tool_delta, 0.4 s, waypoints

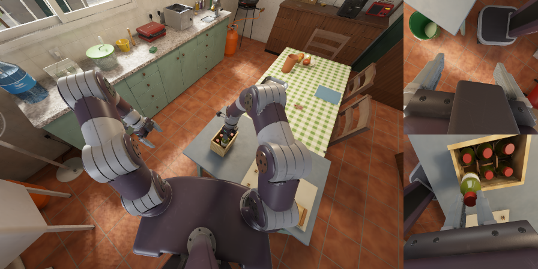R 156 716 434, 1 100 0, 60 0 80, 23. L -253 647 379, 39 92 -9, -24 0 -97, 94. Base. Camera 953, 0 85 53, 100 0 0

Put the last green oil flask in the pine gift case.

R501500561500501500477 L501500500500500500500 B501500500
